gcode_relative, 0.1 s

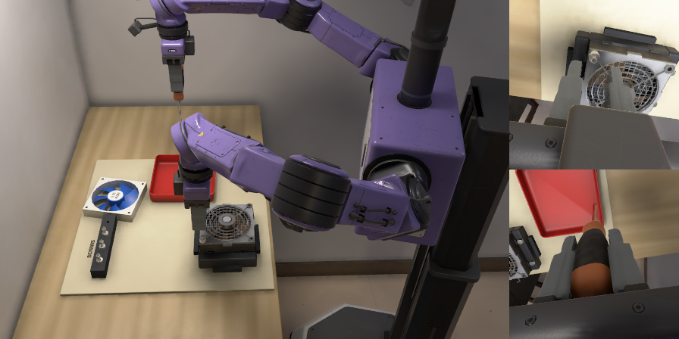R 585 -95 265, -1 1 -100, 24 -97 -1, 30. L 448 213 136, 1 0 -100, 25 -97 0, 26. Camera 187 992 948, 14 -76 -64, -98 -20 2

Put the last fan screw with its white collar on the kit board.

T1 G91 G1 X0.0 Y0.0 Z0.0 A0.0 B0.0 C0.0 S20.2
